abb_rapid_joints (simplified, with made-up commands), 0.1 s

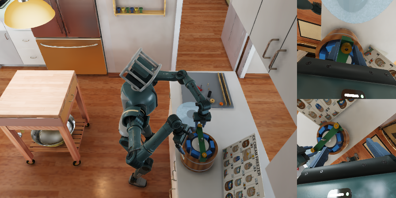R joints 129 77 -84 110 -80 107 -125, 390 -381 372, 42 0 -91, -32 -94 -15, 110. L joints 113 -16 -104 49 119 -90 164, 479 -128 231, 1 1 -100, 98 20 1, 39. Torso joints 455. Base. Camera 297 -1117 1507, -12 67 -73, 99 17 0
T_ROB_R: MoveAbsJ [129.3,77.0,-84.4,110.0,-80.0,107.1,-124.7], v10, fine, tool0;
T_ROB_R: g_MoveTo 110.0;
T_ROB_L: MoveAbsJ [113.3,-15.5,-103.9,49.2,119.3,-90.4,163.6], v10, fine, tool0;
T_ROB_L: g_MoveTo 38.8;
Set_torso [454.6];
Set_base [0.0,0.0,0.0];

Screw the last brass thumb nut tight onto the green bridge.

T_ROB_L: MoveAbsJ [113.3,-15.6,-103.8,49.1,119.3,-90.5,163.6], v10, fine, tool0;
T_ROB_L: g_MoveTo 20.9;
